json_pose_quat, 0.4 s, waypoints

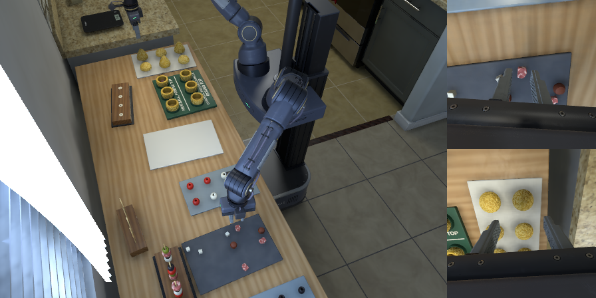R 551 -470 172, 0 0 -100, -1 -100 0, 67. L 459 597 61, 0 -1 -100, -98 18 0, 28. Base. Camera 718 1142 1191, -23 -59 -78, -93 36 0
{"right": {"position": [0.551, -0.470, 0.172], "rotation": [0.000, 1.000, -0.006, 0.001], "gripper": 0.067}, "left": {"position": [0.459, 0.597, 0.061], "rotation": [0.004, 0.640, -0.768, 0.002], "gripper": 0.028}, "base": [0.000, 0.000, 0.000]}

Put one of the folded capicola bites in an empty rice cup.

{"right": {"position": [0.551, -0.471, 0.172], "rotation": [0.000, 1.000, 0.000, 0.000]}, "left": {"position": [0.459, 0.614, 0.048], "rotation": [0.002, 0.638, -0.770, 0.002]}, "base": [0.000, 0.000, 0.001]}
